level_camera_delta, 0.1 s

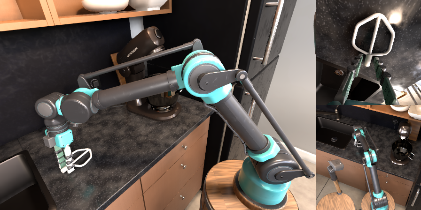R -387 520 444, -8 99 -15, 89 0 -46, 35. Camera 541, -3 51 86, 100 5 0

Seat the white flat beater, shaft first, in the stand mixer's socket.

R500502500500500500465
